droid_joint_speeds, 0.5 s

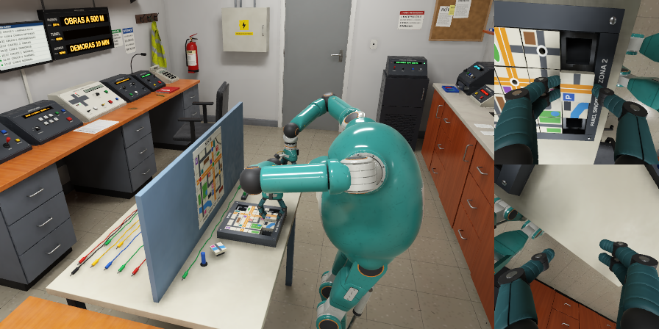R joints 64 86 -68 135 -97 76 -69, 308 -283 119, 1 0 -100, 69 -72 0, 68, tips 0 -43 146, 12 42 146, -12 42 147. L joints 88 26 -89 104 -102 75 -83, 339 -26 51, 1 0 -100, -100 1 -1, 44, tips 0 30 145, 12 -30 146, -12 -30 147. Torso joints 486. Base. Camera 85 1243 910, 25 -87 -43, -96 -27 -1

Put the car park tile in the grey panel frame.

[0.00, 0.00, 0.00, 0.00, 0.00, 0.00, 0.00, 0.46, 0.000, 0.000, 0.000, 0.000, 0.000, 0.000, 0.000, 0.000, 0.000, 0.01, 0.01, 0.01, 0.01, 0.01, 0.01, 0.01, 0.60, 0.000, 0.035, 0.006, 0.000, -0.029, 0.004, 0.000, -0.028, 0.004, 0.000, 0.000, 0.000, 0.000]
